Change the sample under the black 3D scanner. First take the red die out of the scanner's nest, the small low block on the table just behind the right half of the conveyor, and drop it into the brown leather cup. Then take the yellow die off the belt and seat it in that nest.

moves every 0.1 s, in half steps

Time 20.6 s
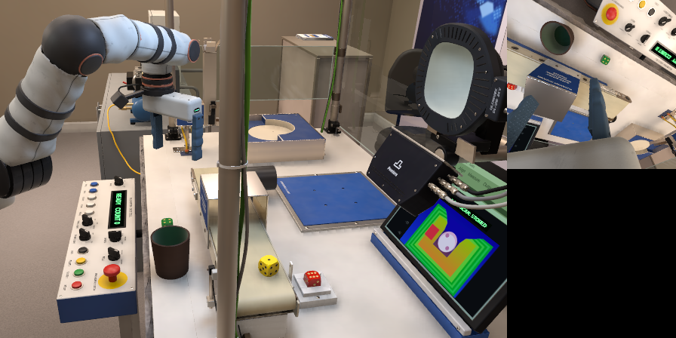C523 R453592486500600500415500552096e436527422

R497500500500500500460
R503498500505518507460
R511492496515548519460
R519492493517564526460
R525496493515568529482
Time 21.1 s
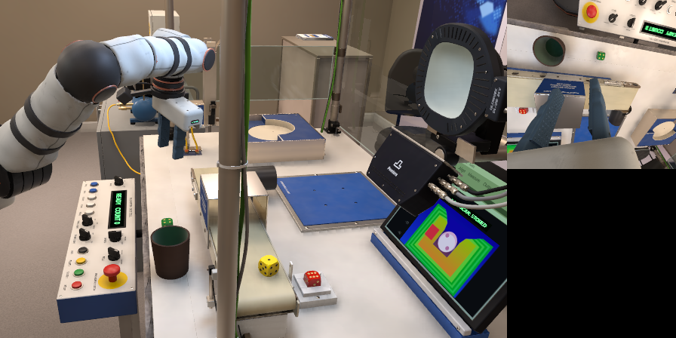C523 R457590484487598513440482578044e443535415

R528500495509570529500
R531500498505570531500
R535502499501570530500
R541506496496568529500
R546510493495568527500
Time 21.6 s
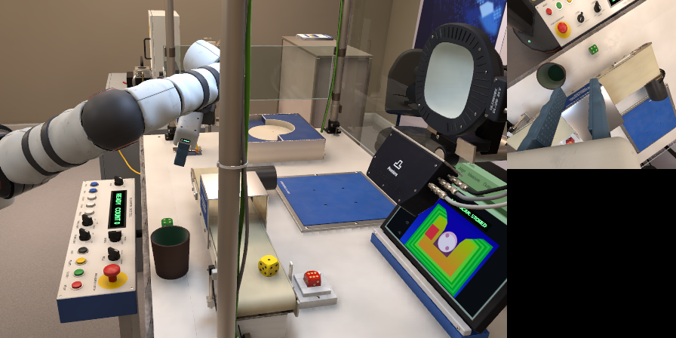C523 R467591483474592529509472596044e452550408

R549510490492570527500
R550510488490570526500
R553512485487570524500
R556512482486570522500
R559512478484570521500
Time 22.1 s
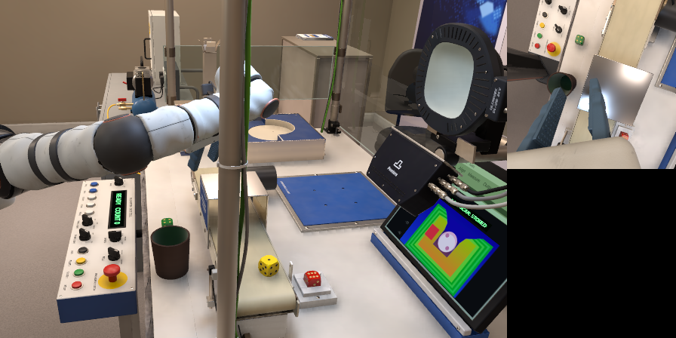C523 R483595478475589537572492569044e456559407

R561512473484570521500
R562510469484570518500
R564506466484570515500
R564504463482572514500
R564498458482572511500
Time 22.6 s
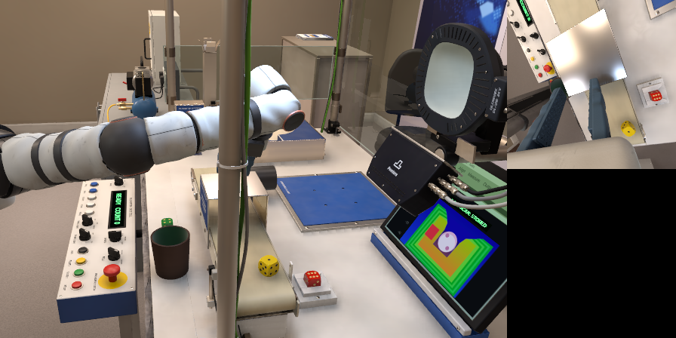C523 R501597469485592537599514506044e457560409

R565492453482572508500
R565486450483574504500
R563478449484574500500
R562468448484574497500
R558460449485574492500
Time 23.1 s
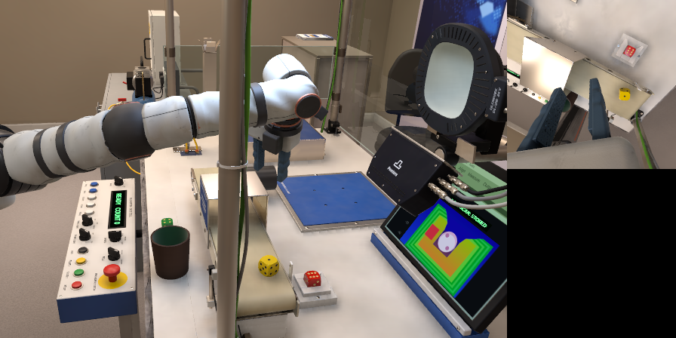C523 R519591454505596527578513438044e457556413

R555448452488574489500
R552436453489572485500
R546432460492566482500
R536432471494558479500
R523450483496540483500
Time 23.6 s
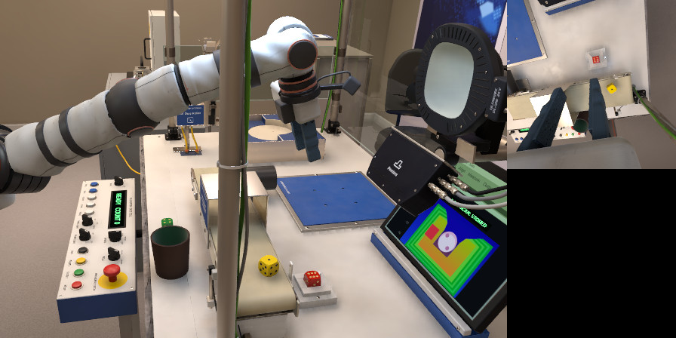C523 R532575443530595510527501404044e456549422

R507476495
hold
hold
hold
hold
hold
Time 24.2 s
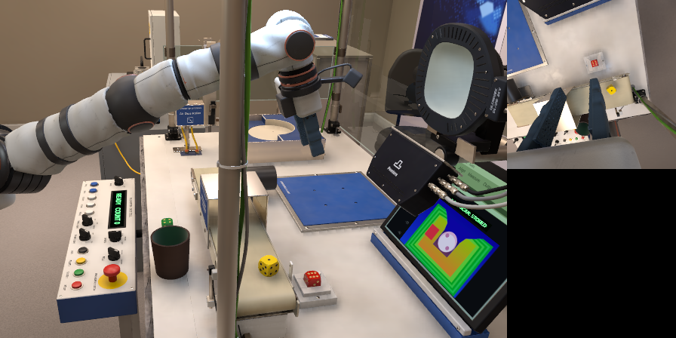C523 R533574443532595508524500403044e456548423

R492498501
hold
hold
hold
hold
R497502500
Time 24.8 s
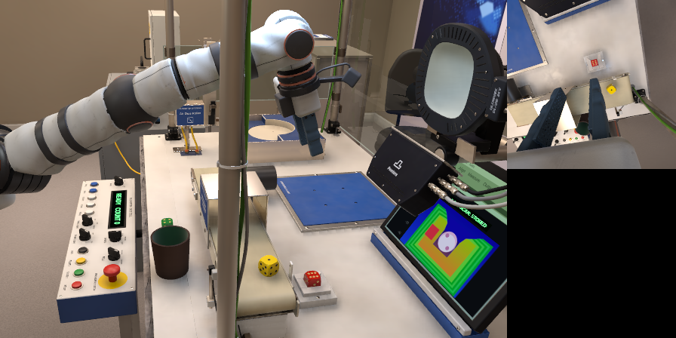C523 R532574443532595508524500403044e456548422

R497510500e503512503
R496520502e503524503
R496532502e502536501
R496540502e500542497
R496550499e499544492
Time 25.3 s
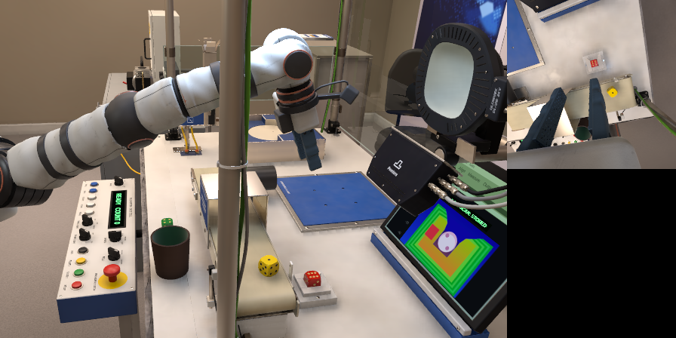C523 R532582443532594508524500403044e456554422

R496548499e501544493
R494542500e501542498
R496540502e502542501
R496536502e502542504
R496538502e502542504
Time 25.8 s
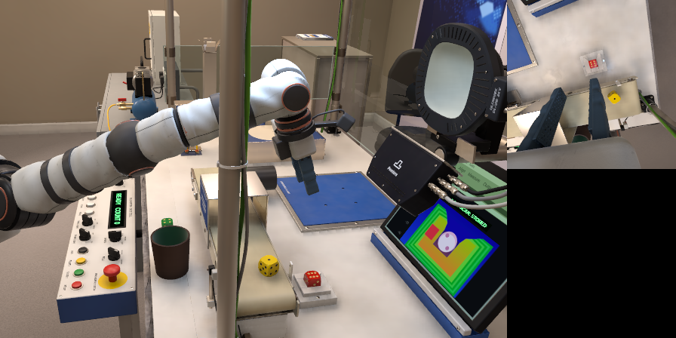C523 R532594443532594508524500403044e456566421

R494540500e502542501
R496540499e502544501
R497540500e502544501
R496540502e502542501
R496540502e502542501
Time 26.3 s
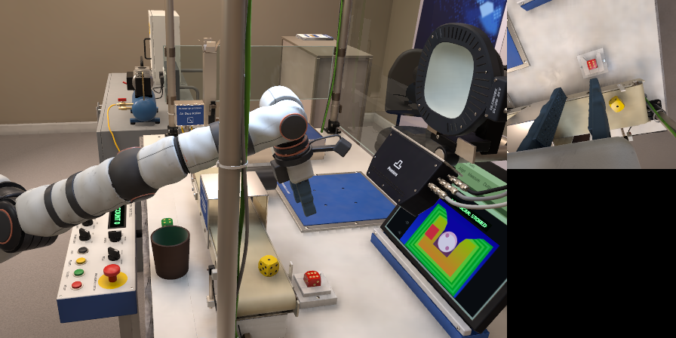C523 R532606443532595508524500403044e455577421

R497538500e502542501
R497536500e502540501
R496536499e502540501
R496536499e502542501
R496534502e502542507
